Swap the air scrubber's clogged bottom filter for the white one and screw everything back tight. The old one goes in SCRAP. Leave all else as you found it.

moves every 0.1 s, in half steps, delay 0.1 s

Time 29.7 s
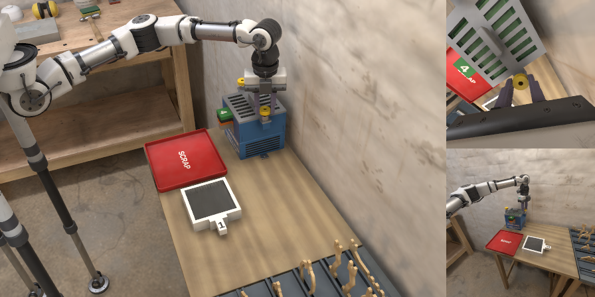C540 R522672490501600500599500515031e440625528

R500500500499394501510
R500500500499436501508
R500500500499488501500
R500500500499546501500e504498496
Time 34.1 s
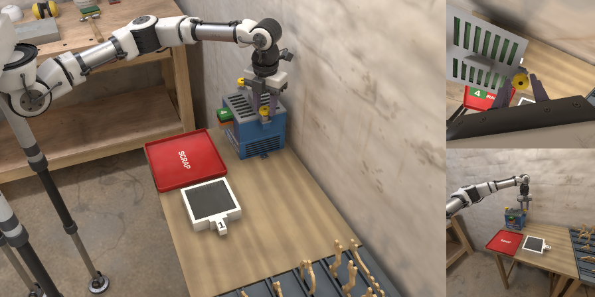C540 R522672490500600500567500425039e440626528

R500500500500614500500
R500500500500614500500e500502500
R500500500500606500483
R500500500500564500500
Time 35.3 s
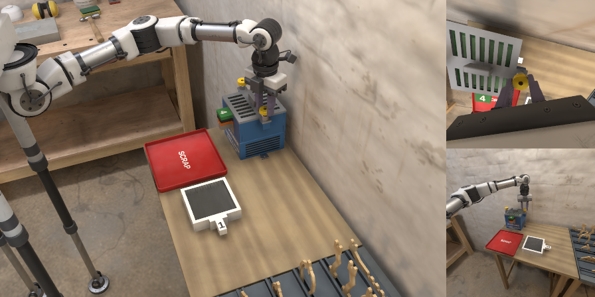C540 R522672490500600500584500445030e440626528

R500500500500386500500e497490500
R500500500501386501500
R500500500500386503500
R500500500500386500500e500494500
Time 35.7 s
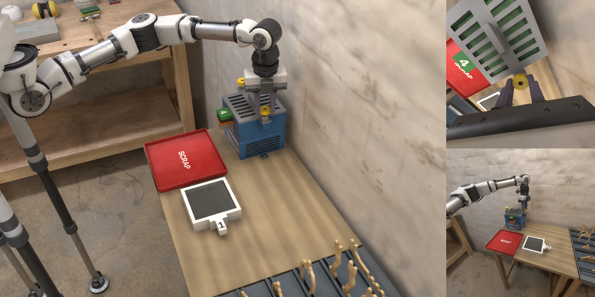C540 R522672490500600500597500525029e440625528

R500500500500394500510
R500500500499436501500
R500500500499488501500
R500500500500546500500e500498500
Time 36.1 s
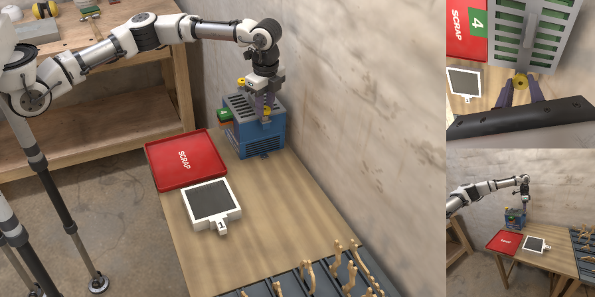C540 R522672490500600500578500563032e440624528

R500500500500590500500
R500500500500610500500
R500500500499614501500e501508499
R500500500499614501500
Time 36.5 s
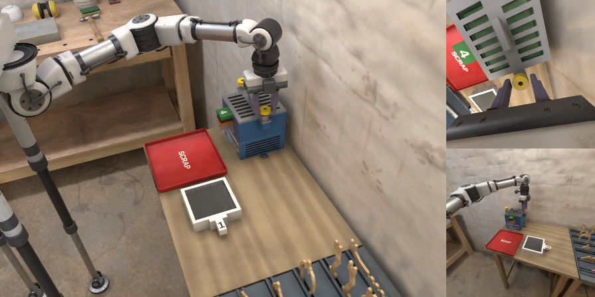C540 R522672490500600500600500499039e440625528

R500498500500614500500e501502499
R500500500499614499500
R500500500499614499500e497500503
R500502500500614500500
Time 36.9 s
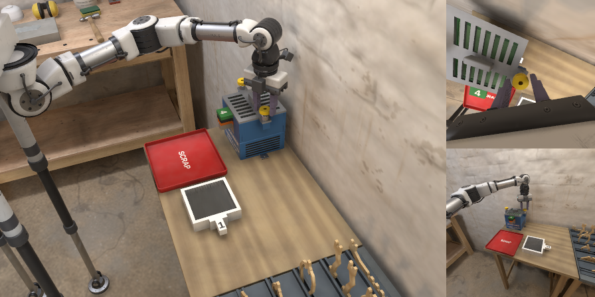C540 R522672490500600499558499419039e440626528

R500500500500614500500
R500500500500614500500e500504500
R500500500500606500483
R500500500500564500500
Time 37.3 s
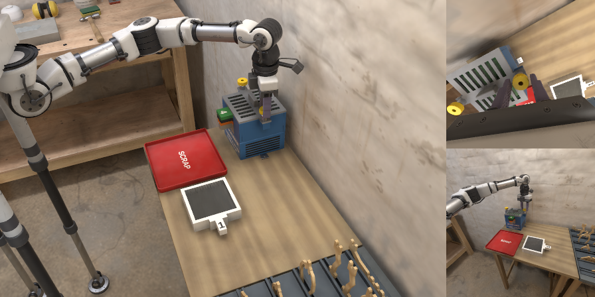C540 R522672490500600500492500400039e440627528

R499500499500512500500
R500500500500452500500e499494501
R500500500500410500500
R500498500500390500500e500492500
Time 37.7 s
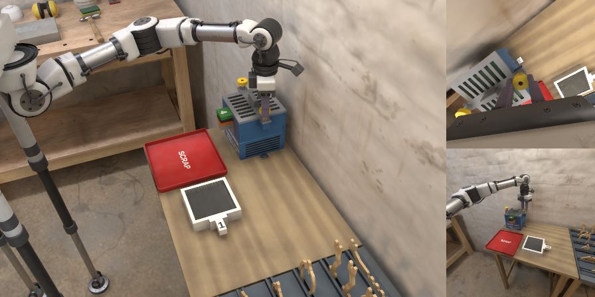C540 R522672490500600500516500401029e440627528

R500498500500386500500
R500498500500386500490e500496500
R500498500501386501500
R500498500501386501500e500490497
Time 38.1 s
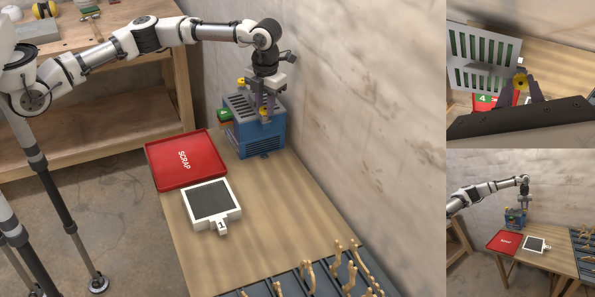C540 R522672490500600500589499454029e440626528

R500498500501386501500
R500498500501386501500e502492496
R500496500500386503500
R500494500499386501500e500488497
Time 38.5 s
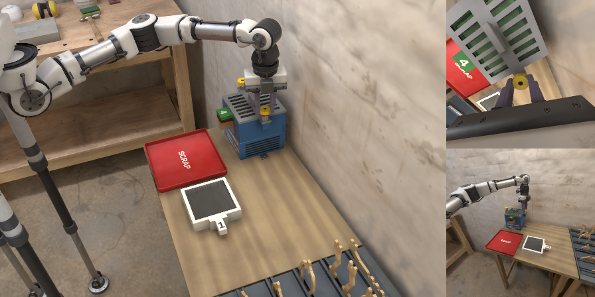C540 R522672490500600500597500525029e440625528

R500494500499392501500
R500494500499432501500
R500494500499474501500
hold
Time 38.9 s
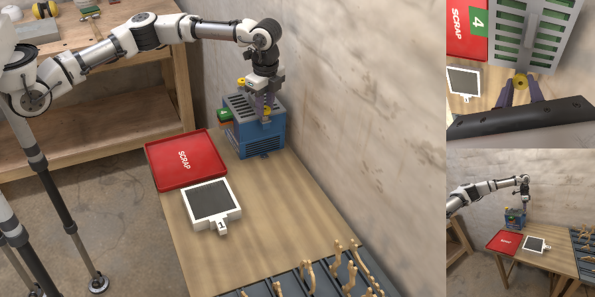C540 R522672490500600500572500569029e440624528

hold
R500496500500504500510
R500498500500516500500
R500498500499552501500e503502497
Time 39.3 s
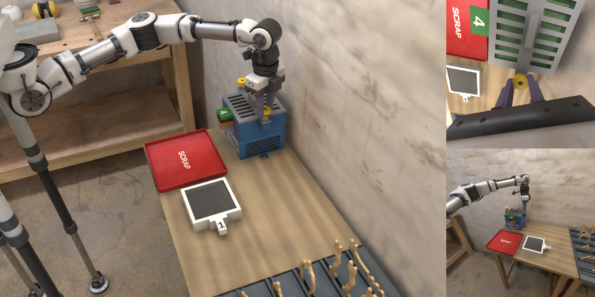C540 R522672490500600500575500566029e440624528

R500498500500590500500
R500498500500610500500e500502500
R499502499499614501500
R500502500499614501500e501504499
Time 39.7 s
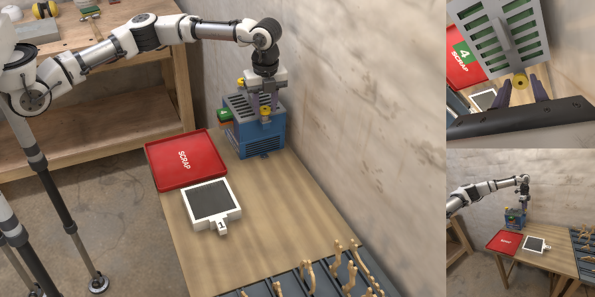C540 R522672490500600500599500489039e440625528

R500502500500614500500
R500500500500614500500
R500500500500614500500e500504500
R500500500500614500500
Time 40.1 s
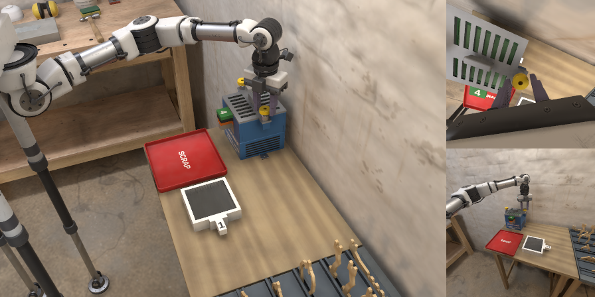C540 R522672490500600500567500426039e440626527

R499500501500614500500e499502501
R500502500500614500500
R500500500500606500483e500502500
R499500499500564500500
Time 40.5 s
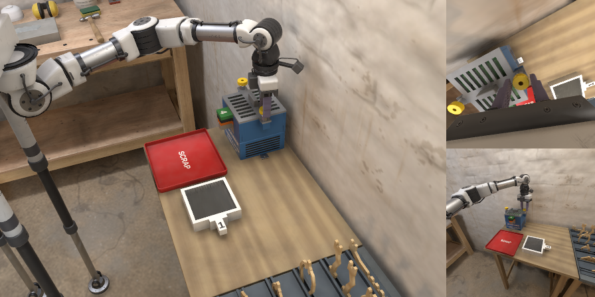C540 R522672490500600500492500400039e440627527

R500500500500512500500
R500500500500454500500
R500500500500410500500e500494500
R500500500500390500500
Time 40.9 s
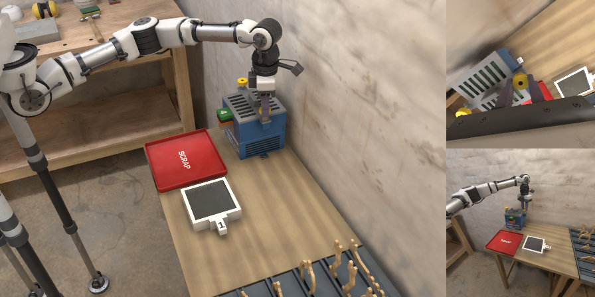C540 R521672490500600500526500403029e440627528

R500500500500386500500e500494500
R500500500500386500490
R500500500500386500500e501492499
R500500500500386500500
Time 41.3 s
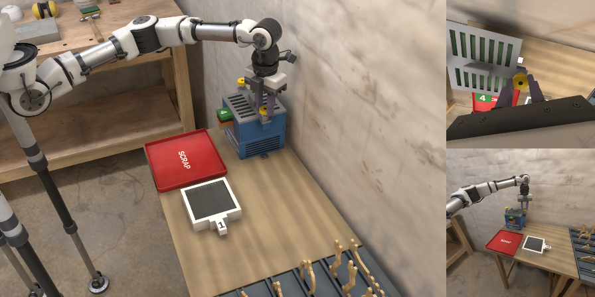C540 R522672490500600500583500445029e440626528

R500498500500386500500e497490500
R500498500500386503500
R500496500501386501500
R500496500500386500500e501492499
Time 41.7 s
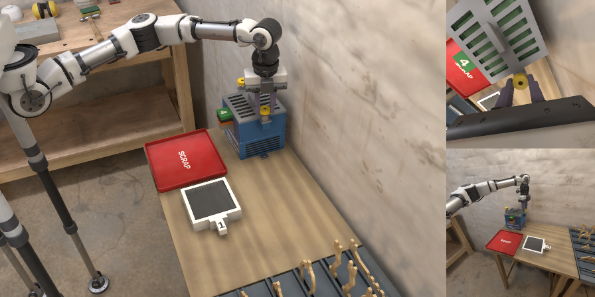C540 R522671490500600500597500525029e440625527

R500496500500392500500
R499498501500432500500
R500500500500474500500
hold
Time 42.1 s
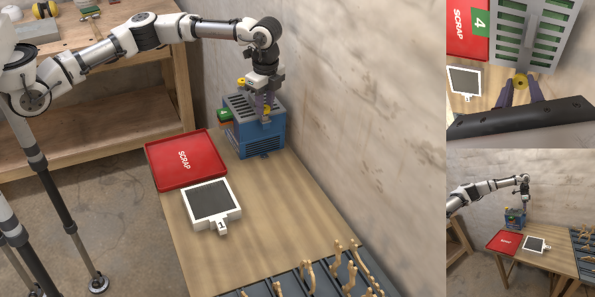C540 R521671490500600500572500569029e440624527

hold
R499482499
R496468493500506500500
R485478473500528500500e494484500
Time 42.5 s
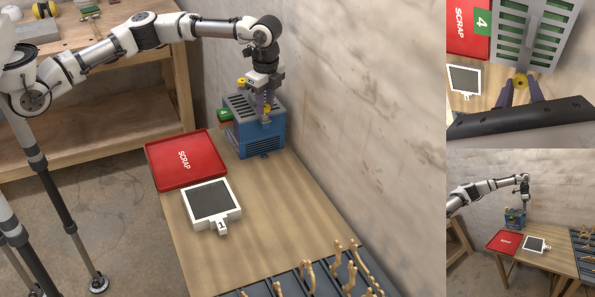C540 R521668489500600500573500568029e440622527

R474504453500552500500e497498503
R467534446500574500500e497514508
R469554447499586501500
R471566453499590501500
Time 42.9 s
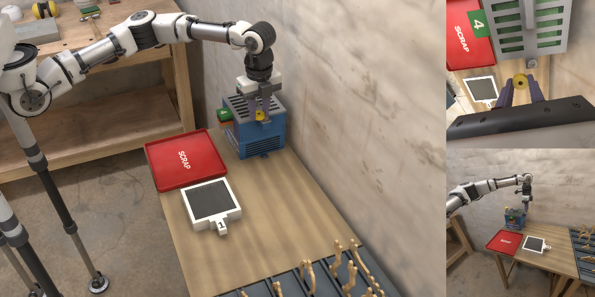C540 R515673479500600500597500525029e439624528

R476570454500592500500e503538503
R476574457499592499500e504538502
R476574457500592500500e504540499
R475574460500592500500e506542497
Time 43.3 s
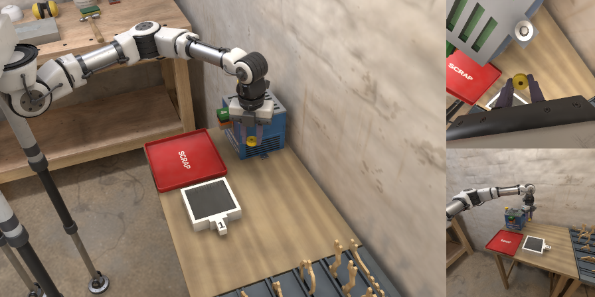C540 R510689470500600500591500459029e440633528

R477576461500592500500e506542494
R478578463500592500500e503536494
R481578466500588500500
R486566474500562500500
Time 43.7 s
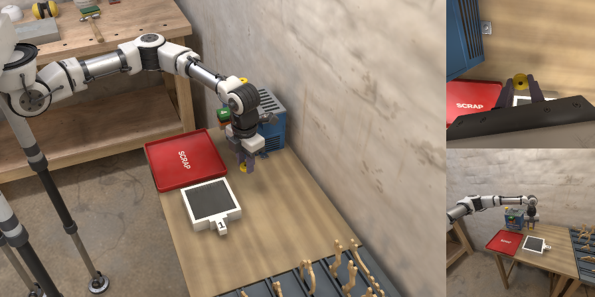C540 R505705462500600500546500411029e442641527

R490556484500534500500
R496538493
R499522499
R500508500
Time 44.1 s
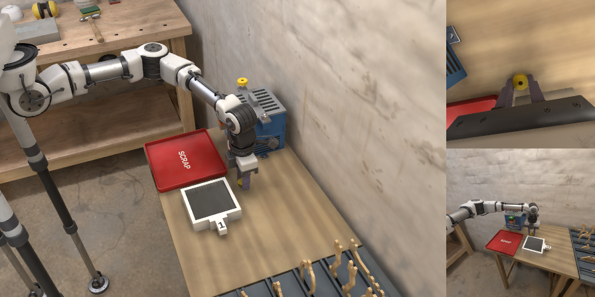C540 R504714460500600500533500405029e442647525

hold
R500502500
R500502500499500501500
hold
hold
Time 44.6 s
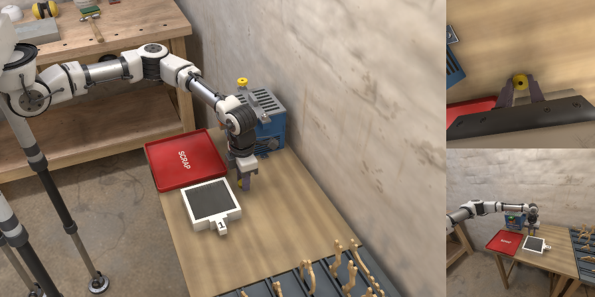C540 R504714460500600500533500405029e442647526

R500502500500500500516
hold
hold
hold
hold
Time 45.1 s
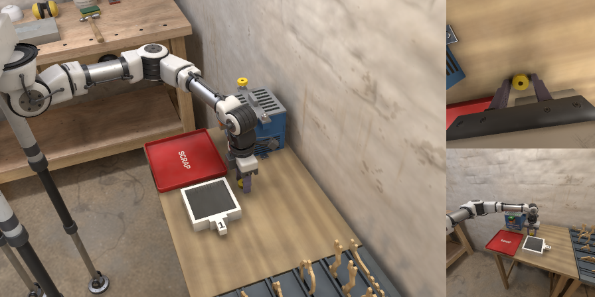C540 R504714460500600500533500405045e442647526

hold
R500496500
R500476500e498482504
R501452504e498468504
R512426521e498462507
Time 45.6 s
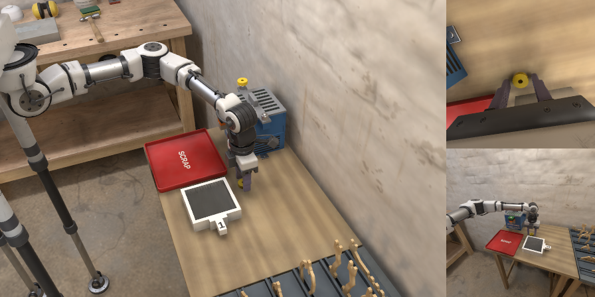C540 R504709460500600500533500405045e442644526

R525412540500500500488e495458513
R533406554e491454514
R534406559e494454508
R534406559e494452506
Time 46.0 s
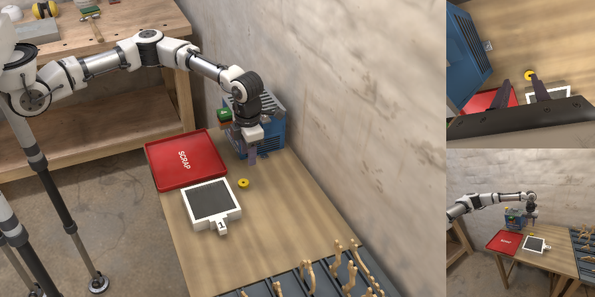C540 R511687471500600500533500405033e440634529

R534408559e493452501
R535412563
R535426563
R534456556
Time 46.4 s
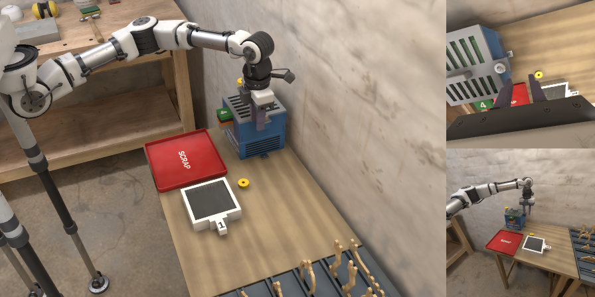C540 R517671483500600499533499405033e440626528

R530494549
R518526530
R507542510
R500534500e501510504
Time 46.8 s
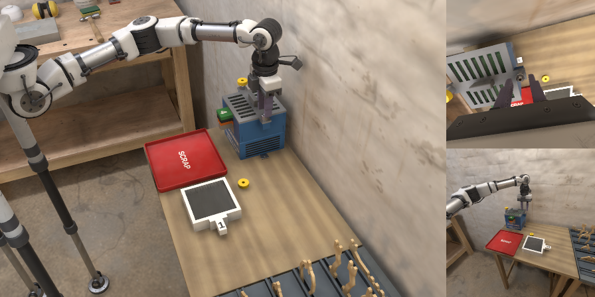C540 R522674490500600499533500405033e440628528

R500518500
hold
R500502500
hold
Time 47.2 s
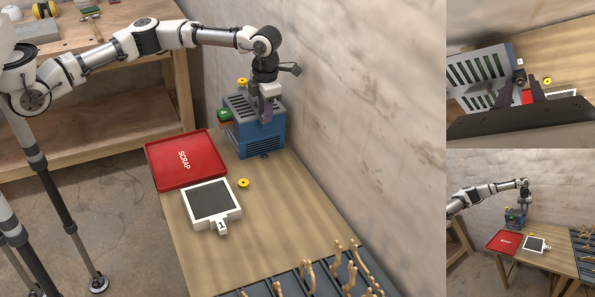C540 R522677490500600500533500405033e440628528

hold
hold
R500500500500500500476
hold
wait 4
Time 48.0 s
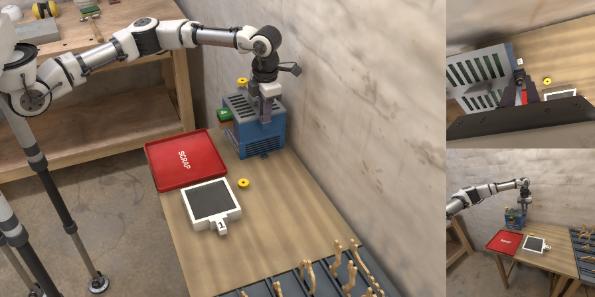C540 R522677490500600500533500405019e440628528

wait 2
R500488500
R500468500
R500448494
R497438486
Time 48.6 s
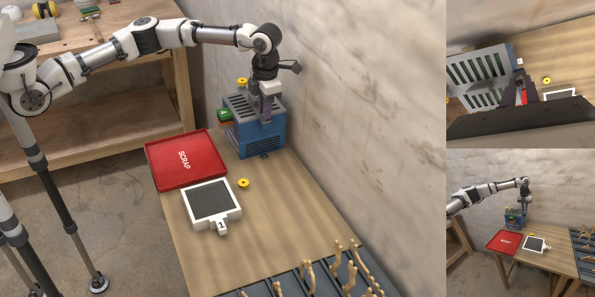C540 R522672490500600500533500405019e440625527

R496460467
R494506448e510496482
R492548428e515516481
R491566418e517528478
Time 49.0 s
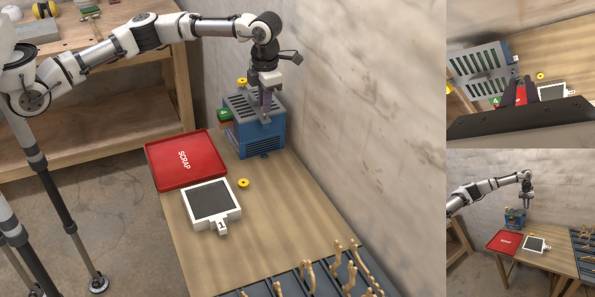C540 R520670479500600500532500405019e442624524

R489570413e519532474
R488570412
R489570413
R489570413
